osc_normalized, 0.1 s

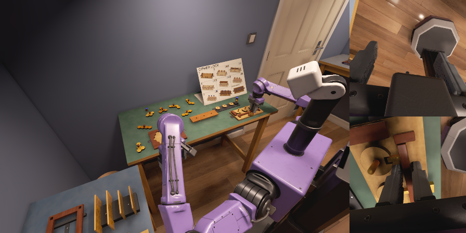R 386 -417 26, 0 0 -100, -95 33 0, 19. L 350 360 192, 0 0 -100, 0 -100 0, 94. Base. Camera 32 585 748, 62 -48 -63, -65 -75 -7

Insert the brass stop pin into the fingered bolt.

[0.023, -0.003, 0.067, 0.003, 0.002, 0.020, 0.59, 0.000, 0.000, 0.000, 0.000, 0.000, 0.000, -1.00, 0.000, 0.000, 0.000]
